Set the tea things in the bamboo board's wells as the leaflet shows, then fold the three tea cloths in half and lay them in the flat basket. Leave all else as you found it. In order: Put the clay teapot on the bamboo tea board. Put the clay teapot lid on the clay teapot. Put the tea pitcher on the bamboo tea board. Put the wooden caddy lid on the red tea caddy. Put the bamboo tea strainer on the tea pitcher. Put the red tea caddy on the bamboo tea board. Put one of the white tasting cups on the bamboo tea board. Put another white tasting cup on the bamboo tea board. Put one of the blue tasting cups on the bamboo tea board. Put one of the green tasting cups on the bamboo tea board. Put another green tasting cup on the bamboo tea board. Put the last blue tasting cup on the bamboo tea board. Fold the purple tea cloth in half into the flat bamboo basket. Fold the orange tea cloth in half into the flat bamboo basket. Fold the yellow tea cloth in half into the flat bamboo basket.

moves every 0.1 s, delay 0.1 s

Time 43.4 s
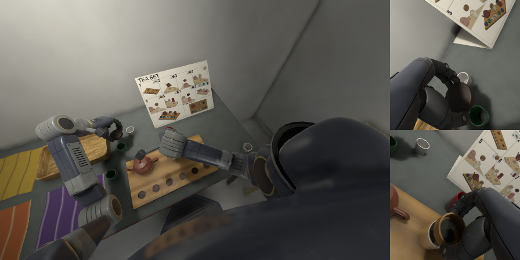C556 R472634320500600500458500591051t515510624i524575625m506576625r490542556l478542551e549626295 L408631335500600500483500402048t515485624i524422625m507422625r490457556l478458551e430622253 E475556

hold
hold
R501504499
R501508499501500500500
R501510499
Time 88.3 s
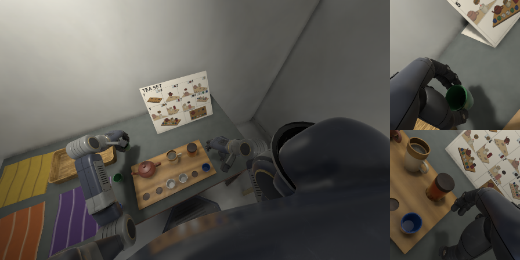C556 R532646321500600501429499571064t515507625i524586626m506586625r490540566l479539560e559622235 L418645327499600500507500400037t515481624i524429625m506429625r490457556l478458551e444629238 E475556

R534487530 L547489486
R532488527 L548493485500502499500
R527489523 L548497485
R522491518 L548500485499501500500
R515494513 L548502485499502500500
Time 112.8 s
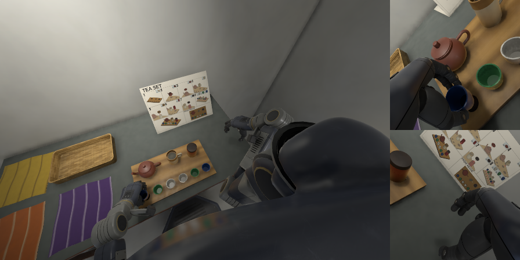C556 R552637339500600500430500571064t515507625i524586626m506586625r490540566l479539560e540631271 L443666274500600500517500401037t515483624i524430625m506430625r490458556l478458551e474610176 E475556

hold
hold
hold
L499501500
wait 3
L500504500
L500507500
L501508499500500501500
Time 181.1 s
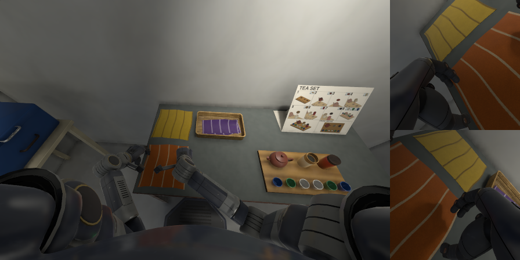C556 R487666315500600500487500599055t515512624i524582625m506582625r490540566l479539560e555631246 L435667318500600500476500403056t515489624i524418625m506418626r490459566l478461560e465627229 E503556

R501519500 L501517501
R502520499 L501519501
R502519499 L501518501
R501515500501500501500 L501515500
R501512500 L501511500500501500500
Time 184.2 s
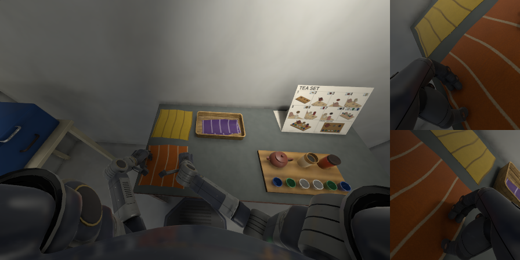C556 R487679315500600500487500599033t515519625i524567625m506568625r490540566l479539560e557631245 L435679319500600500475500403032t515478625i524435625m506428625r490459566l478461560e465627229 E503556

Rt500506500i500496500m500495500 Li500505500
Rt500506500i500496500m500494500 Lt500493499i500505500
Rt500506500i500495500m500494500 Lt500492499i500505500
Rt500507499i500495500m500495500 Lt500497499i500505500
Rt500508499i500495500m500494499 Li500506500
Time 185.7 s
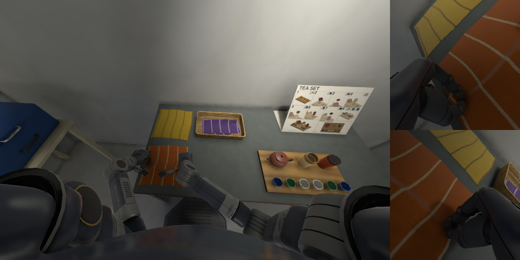C556 R487679315500600501487499599000t515539626i524548625m507549626r490540566l479539560e557631244 L435680319500600500475500403011t516467623i523453624m506430624r490460563l479461557e465627229 E503556

Rt500509499
Rt500510497i499497499m499496498r500500499l500500499 Lt500498500i500501500m500502500r500500497
Rt501512496i498495498m499495497r500500497l500500497 Lr500500497l500499498
Rl501500497 Lt500498500i500502500m500502500
Rr500500497 Li500502499m500502500r500499498
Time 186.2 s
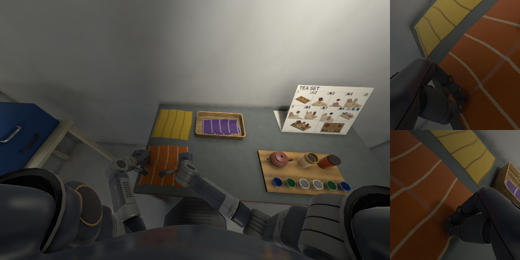C556 R487679315500600500487500599000t515542626i524548625m506547626r490540564l479539557e557631244 L435680319500600500475500403008t516465623i523454624m506432624r490460559l479460553e465627229 E503556

Rr500500497l501501497 Lt500497499i500503499m500502500l500499499
Lm500503500r500499499
Rr500500497l500500498 Lt500496499r499499499
Rr500500497l500501498
Rr500501498
Rr500501498
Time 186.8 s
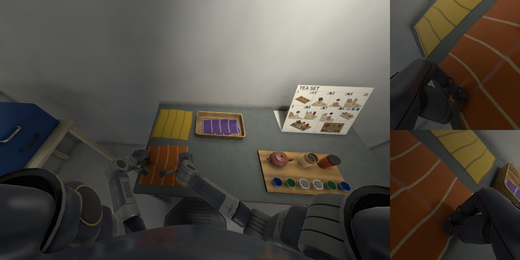C556 R487679315500600500487500599000t515542626i524548625m506547626r490540559l479540553e557631244 L435680319500600500475500403004t515464623i523455624m506434624r490458558l479459552e465627229 E503556

Rl500501499 Lt501497500m500501500r500499500
Rr499501499
Lt501496499
Lm500502500
L500502500
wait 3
R500498500t501516494i497493497m499494496r500501500 L500497499t501492498i498504499m500503499e504499502
R500495501t501518494m499493496 L500493498t501490497i498504498m500504498
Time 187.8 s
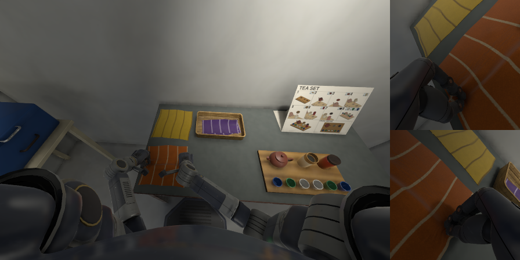C556 R488679315500600500487500599000t516542625i524548625m506547626r490542558l478541552e557631244 L435679319500600500475500403002t515463623i524455624m506436624r490458558l478459552e466627229 E503556

R500493502t500503499i501505502m500507501r500500502l501500501 L500492496t500502501i501493502m500494501r500501501l500500501
R500494502t499473502i503528504m502533503r500500503l501499504 L501494494t500527504i504470505m501476503r500502503
R499497501t499455500i500545501m502544501r500498506l501498506 L501497495t500543502i501455502m500466502r500502507l500501504
Rt500457499m500540499r500499503 Lt500538500i499458499m500471500
Rt500473497i498529496m498524497r500500502l500499504 Li498472496
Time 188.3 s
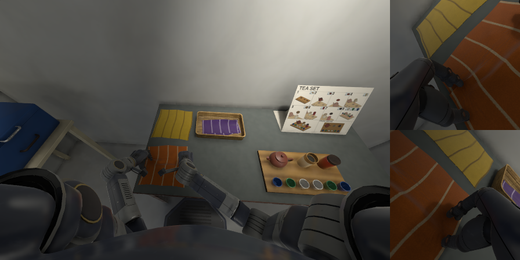C556 R487676316500600500487500599066t515506627i525584629m508589627r490541563l479539558e557631245 L435676317500600500475500403073t515498626i526413628m506406626r490460564l478460556e467626228 E503556

Ri499514497r500500502l500500502 Li498487497m500494499r500500502l500500502
Ri500510497 Li499496499
Lr500500501l500500502
Rr500499501
Ll501500501
Ri500504498r500500501
R500503500i500504498 L500503500
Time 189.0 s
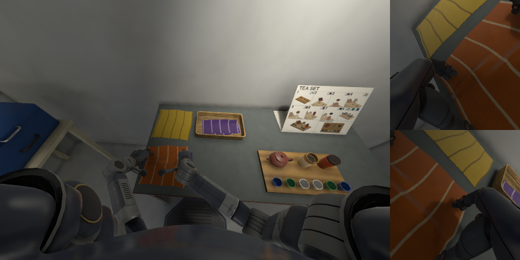C556 R487676316500600500487500599088t515494625i524595627m506599626r490540566l479539560e557631245 L435676317500600500475500403090t515505625i524401625m506401625r490460566l478460559e467626228 E503556

R500505500i500504498 L500506500l500501501
R500506499i500504498 L501507500500499500500
R500506499i500504498 L501506500
R500506499500500499500i500504498 L500506499
R500505500i500504498 L500506499
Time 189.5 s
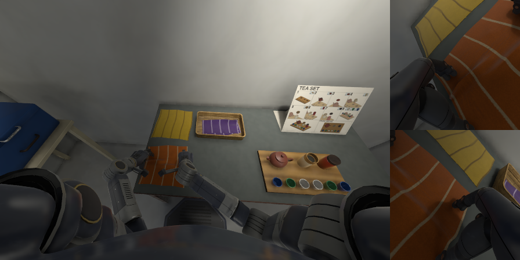C556 R487679316500600500487500599088t515494625i523595627m506599626r490540566l479539560e556631245 L436679317500600500476500403090t515505625i524401625m506401625r490460566l478461560e467626228 E503556

R500503500i501504498
Ri501504498
Ri501506497
Ri501507496
Ri501508496
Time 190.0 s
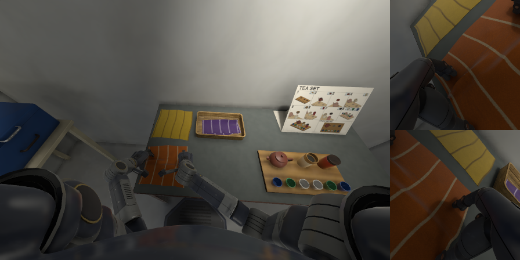C556 R487680316500600500487500599090t515494625i524598627m506599625r490540566l479539560e556631245 L435680317500600500476500403090t515506625i524401625m506401625r490460566l478461560e467626228 E503556

Ri500503497 L500502500
R500501499501500500500t500504500i500497500m500496500 Lt500497499i500505500m500505500
Ri500490501 Lt500496500
Rt500504500i500490502m500495500 Lt500495500i500505500m500506500
Rt500504500i500492501m500495500 Lt500494500i500505500
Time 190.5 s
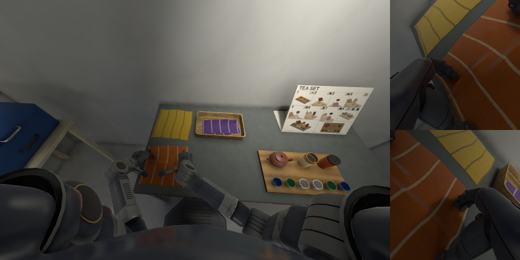C556 R487680316500600501487499599081t515498625i524593625m506595625r490540566l479539560e556631245 L435680317500600500476500403083t515503624i524406625m506402625r490460566l478461560e467626228 E503556

Rt500504500i500494500m500495500 Li500505500m500506500
Rt500504500m500495500 Lt500495500i500505500m500506501
Rt500504500i500496500m500495500 Lt500494500i500505500m500506501
Rt500504500i500495500m500495500 Lt500494500i500505500
Rt500504500i500495500m500495500 Lt500494500i500505500
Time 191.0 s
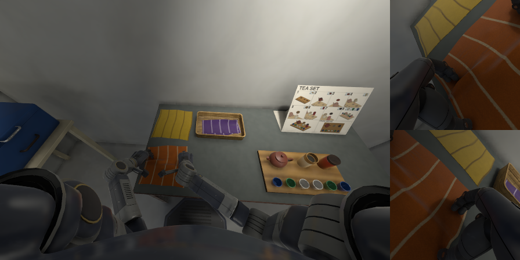C556 R487680316500600501487499599068t515504625i524585625m506587625r490540566l479539560e556631245 L435680317500600500475500403070t515495624i524414625m506405625r490460566l478461560e467626228 E503556

Rt500504500i500495500m500495500 Lt500495500i500505500
Rt500504500i500495500m500495500 Lt500495500i500505500m500505500
Rt500504500i500495500m500495500 Lt500495500i500505500
Rt500504500i500495500m500495500 Lt500495500i500505500m500501500
Rt500504500i500495500m500495500 Li500505500
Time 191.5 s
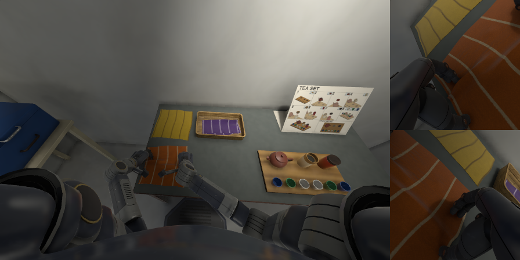C556 R487680316500600501487499599056t515508625i524577625m506580626r490540566l479539560e557631245 L435680317500600500475500403060t515489624i524421625m506406625r490460566l478461560e467626228 E503556

Rt500505500i500495500m500495500 Lt500496500i500505500
Rt500505500i500495500m500495500 Lt500496500i500505500
Rt500505500i500495500m500495500 Li500505500
Rt500505500i500495500m500495500 Lt501496500i500505500
Rt500505500i500495500m500494500 Li500506500
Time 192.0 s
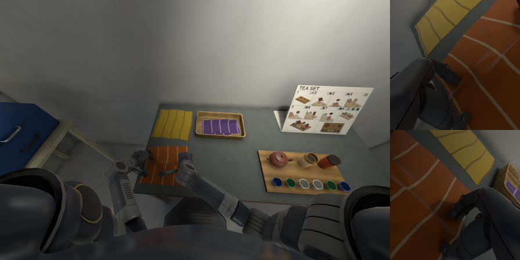C556 R487680316500600501487499599043t515514625i524569625m506573626r490540566l479539560e556631245 L435680317500600500476500403054t515485624i524426626m506406625r490460566l478461560e467626228 E503556

Rt500506500i500495500m500494500 L500502499500500500500t500496500i500506500
Rt500506500i500495500m500494500 Li500507499
Rt500506500i500495500m500494500 Lt500497500i500507499m500499500
Rt500506500i500495500m500494500 Lt500497500i500507499
Rt500507500i500495500m500494500 Lt500497500i500505500
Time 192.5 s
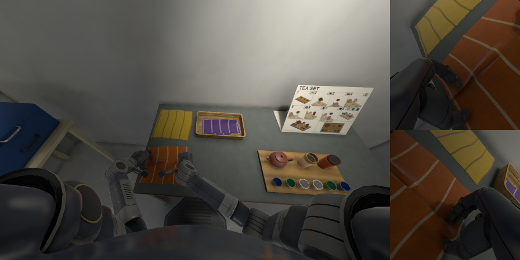C556 R487679316500600501487499599029t515519625i524562625m506564626r490540566l479539560e556631245 L435680317500600500476500403048t515482624i524433625m506406625r490460566l478461560e467626228 E503556

Rt500507500i500495500m500494500 Lt500497500i499505500
Rt500508500i500495500m500494500 Lt500496500i499506500
Rt500509499i500494500m500494499 Lt500501500i499507500
Rt500509499i500494500m500494499 L500503499t500501500i500503499m500501500
Rt500509499i500494499m500494499 Lt501494499i499506498m500505500r500500499l501500499
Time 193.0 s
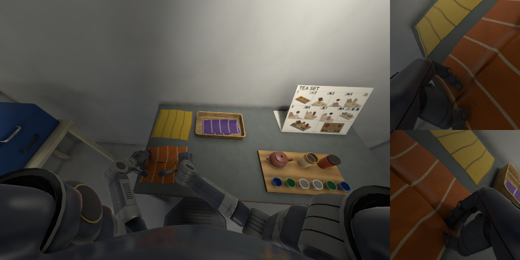C556 R487679316500600501487499599011t515528625i524554626m506555625r490540566l479539560e556631245 L435680317500600501476501403045t515481624i524435626m506406625r490460566l478461560e467626228 E503556

R500502500i499494499 Lt501486497i499509497m500508500r500500497l501500497
Rt500506500i499495499m500495500 Lt501482496i498510497m500509499
Rt500507500 Lt501485497i499509498m500508500r500500497l501500497
Rt500506499m500494499 Lt501491498i499506498m500507499r500500497l501499497
Rt501511497i499496499m500495498r500500499 Lt500495499i500506499m500507500
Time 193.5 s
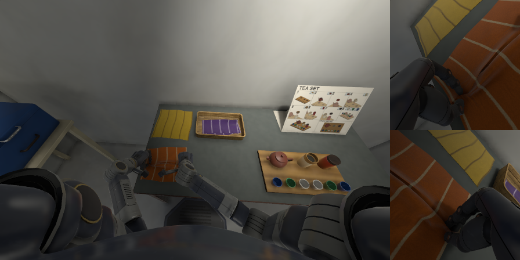C556 R487679316500600501487499599003t515532626i524548625m506551626r490540566l479539560e556631245 L435680317500600501476501403018t516463621i523445623m506415625r490460562l479461556e467626228 E503556

Rt501518494i498493497m500492495r500500497l500500497 Lt500495499i500506499m500507499r500500497l500500498
Rt502522492i497491496m499490494 Lt500495499r500499497l500500498
Rt502521493r500500497l501500497 Lt500494499i499507499m500505500l500500498
Rr500500497l501501498 Lt500493498m500504500r500499498l500499498
Rl501501498 Lt500492498i498508498r500499498
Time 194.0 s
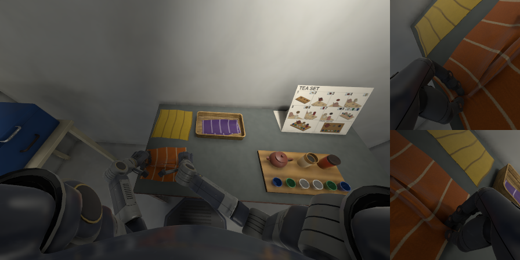C556 R487679316500600502487498599000t515535625i524548625m506551626r490540562l479540556e556631245 L435680317500600501476501403011t516461622i523448625m506423624r490459558l479460552e467626228 E503556

Rr500500497l500500498 Lt500491497i498508497m500503499l500499499
Rl500500498 Li498509497m500503499r500499499l500499499
Rr500501497l500500498 Lt501490497r499499499
Rl500501498 Li498509497m500502500
Rr500501498l500501498 Li498510497r500499499
R501502498r500501498 Lt501489497
R501501499499500501500 Li498510496m500502500
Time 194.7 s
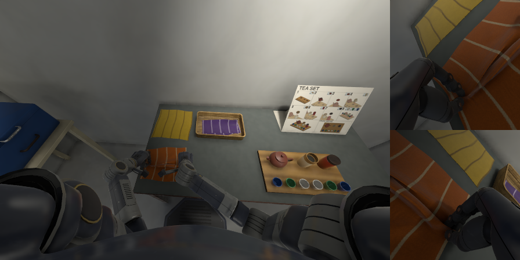C556 R487679316500600502487498599000t515535625i524548625m506551626r490541557l478541552e556631245 L435680317500600501476501403008t516461623i524449626m506428623r490458556l478459551e467626228 E503556

R501499500t501514495i498496498m499495496r499500500 Lt501488496i497510496
R501498501499500500500t500499498i501511501m500509499r500499502l501499504 Lt501487496i497511496m500502500
R500499503t500485500i500525501m500522500r500499507l501497505
R500499505499500500500t500480500i500524501m500520500r500499506l500498506 Lm500501500
R500500505i499519499m500519500 Lt501486495i496512495m500502500
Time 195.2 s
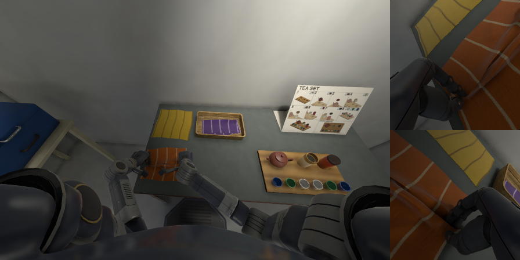C556 R487678317500600500487500599030t515524624i524568626m506569626r490540562l479539557e556631246 L435680317500600500476500403005t515460623i525450626m506430623r490457556l478459551e467626228 E503556

R500501505t500492500m500509500r500500502l500501503
R500503504r500500502l501500502
R500505502i500502500r500500502
R500505501r500500502 Lm500501500
R500504500
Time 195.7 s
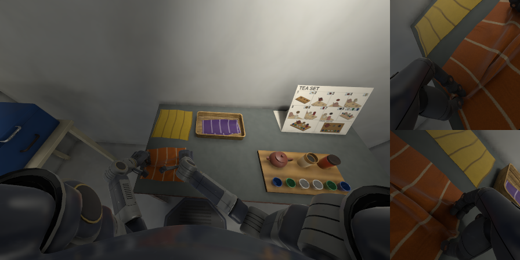C556 R487679319500600499487500599047t515516624i524577625m506578625r490540565l479539560e555631246 L435680317500600500476500403004t515460623i525450626m506432623r490457556l478459551e467626228 E503556

hold
hold
hold
Rt500503500i500497500m500497500
Rt500505500i500496500m500495500
Ri500496500
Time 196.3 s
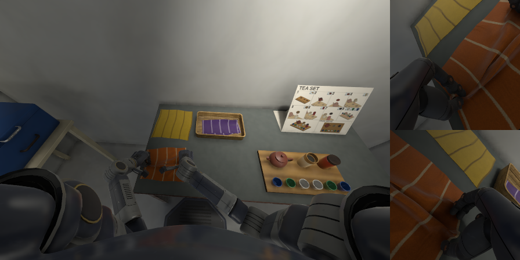C556 R487680319500600500487500599044t515517624i524576625m506576625r490540566l479539560e555631246 L435680317500600500476500403003t515460623i525450626m506432623r490457556l478459551e467626228 E503556

Rt500504500i500496500m500495500
Rt500504500i500496500m500495500
Rt500504500i500496500m500495500
Rt500504500i500496500m500494500
Rt500504500i500496500m500494499
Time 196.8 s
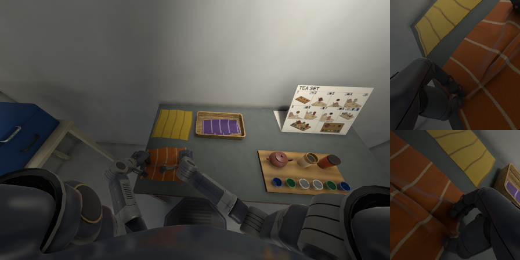C556 R487680319500600500487500599033t515523624i524570625m506571626r490540566l479539560e555631246 L435680317500600500476500403003t515460623i525450626m506432623r490457556l478459551e467626228 E503556

Rt500504500i500496500m500494499
Rt500504500i500496500m500494500
Rt500505500i500496500m500495500
Rt500505500i500496500m500495500
Rt500505500i500496501m500494500
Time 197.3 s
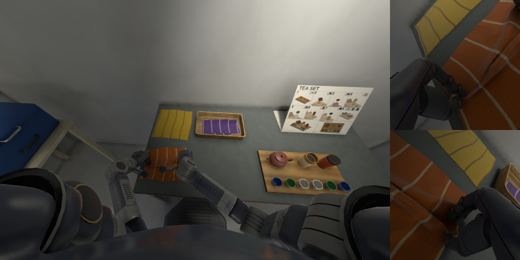C556 R487680319500600500487500599021t515528625i524564625m506564626r490540566l479539560e555631246 L435680317500600500476500403003t515460623i525450626m506432623r490457556l478459551e467626228 E503556

Rt500506500i500496501m500495500
Rt500507500i500495500m500494500
Rt500507499i500492499m500494499
Rt500508499i500492499m500494499
Rt500504499i500494500m500494500 Lt502486495
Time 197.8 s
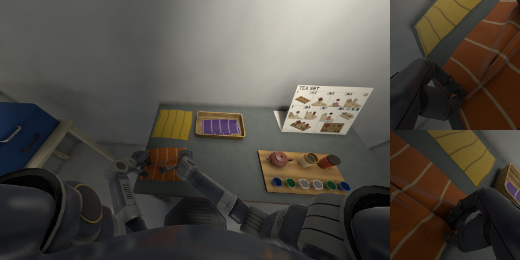C556 R487679319500600499487500599010t515532625i524556626m506557626r490540566l479539560e555631246 L435680317500600500476500403003t515459623i525450626m506433623r490457556l478459551e467626228 E503556

Ri500494500m500494500
R501502501i500494499m500493499
Rt500503499m500497499
Rt500510497i499496498m499495497r500500499l500501499
Rt501517495i497494498m499492496r500500497l500500498
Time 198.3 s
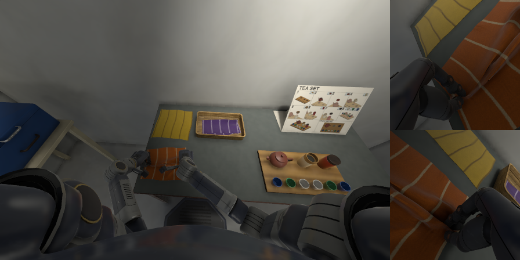C556 R487679319500600500487500599003t516533625i524549625m507553626r490540566l479539560e555631246 L435680317500600500476500403003t515459623i525449626m506432623r490457556l478459551e467626228 E503556

Rt501521493i497492497m499490495l501500497
Rr500500497l501500497
Rr500500497
Rr500500497l500500497
Rr500500497
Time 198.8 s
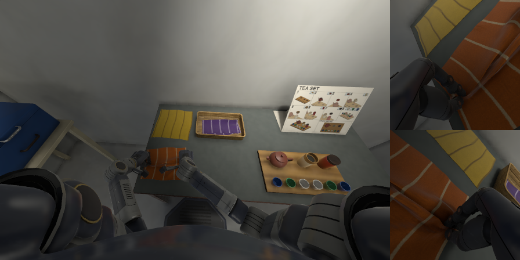C556 R487680319500600500487500599000t516536625i524549625m507551626r490540562l479539556e555631246 L435680317500600500476500403003t515459623i525449626m506432623r490457556l478459551e467626228 E503556

Rr500500497l500500498
Rt502522492i497491496m498490495r500501497l500501498 Lt502484494i495513495m500501500
R500498499t502523491i497490496m498489494 L500499500t502483493i495514494m500502499
R500495499t502524491l500501498 L500495501t502482493
R500493499r499501499 L500493501m500502499
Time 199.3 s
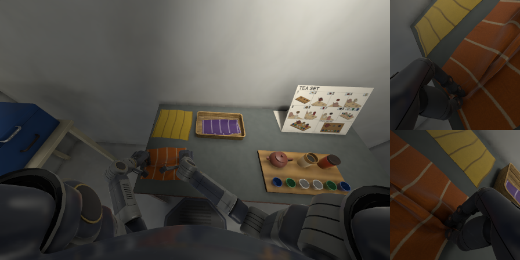C556 R487679319500600500487500599000t516536625i525549625m506551626r490541557l479540553e555631246 L436679317500600500476500403002t514459623i523450625m506434623r490457556l478459551e467626228 E503556

R501491499m499489494l500501499 L500491501
R501491498m499488494r499501499 L500490500
R501491498r500501499l500501499 L500490500
R500489499t501524491i495489496r500502499 L500490500t506488495
R500487499t501525490 L500488501m500501500
